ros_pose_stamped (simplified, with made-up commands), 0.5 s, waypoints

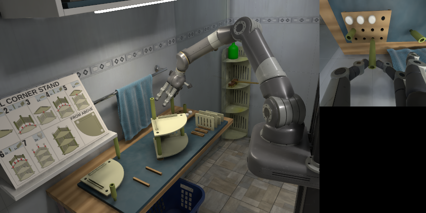R 675 -421 190, 40 -14 -91, 33 95 0, 17, tips 0 -23 175, 30 103 173, 0 17 177, -30 106 171. Base. Camera 100 949 802, 40 -82 -42, -91 -40 -9
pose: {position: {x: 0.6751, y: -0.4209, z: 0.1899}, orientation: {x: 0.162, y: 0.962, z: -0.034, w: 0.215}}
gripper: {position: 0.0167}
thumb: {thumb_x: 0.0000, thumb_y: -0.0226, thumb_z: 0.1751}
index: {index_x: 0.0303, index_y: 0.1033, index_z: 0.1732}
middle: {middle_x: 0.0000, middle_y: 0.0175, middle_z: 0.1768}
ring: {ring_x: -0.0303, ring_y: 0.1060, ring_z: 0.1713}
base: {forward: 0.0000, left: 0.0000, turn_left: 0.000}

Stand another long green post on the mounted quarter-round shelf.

pose: {position: {x: 0.6634, y: -0.4042, z: 0.2113}, orientation: {x: 0.166, y: 0.962, z: -0.035, w: 0.215}}
gripper: {position: 0.0017}
thumb: {thumb_x: 0.0000, thumb_y: -0.0165, thumb_z: 0.1732}
index: {index_x: 0.0303, index_y: 0.1077, index_z: 0.1697}
middle: {middle_x: 0.0000, middle_y: 0.0104, middle_z: 0.1748}
ring: {ring_x: -0.0303, ring_y: 0.0997, ring_z: 0.1741}
